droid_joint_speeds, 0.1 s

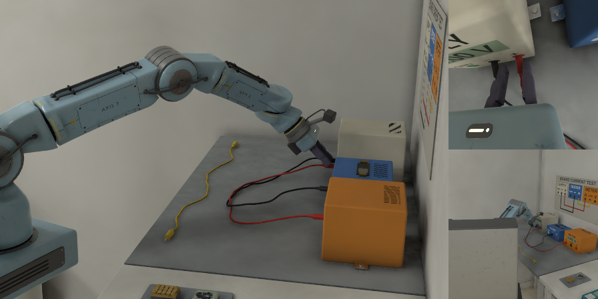R joints 28 68 13 50 -77 50 -106, 752 -402 851, 28 -64 -71, -94 -33 -8, 24. Torso joints 468. Base. Camera -850 -1083 1417, 82 50 -30, 52 -85 1

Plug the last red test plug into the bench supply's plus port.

[-0.20, -0.53, -0.27, 0.73, 0.00, 0.44, 0.62, 0.66, -0.001, 0.000, 0.000, 0.00]
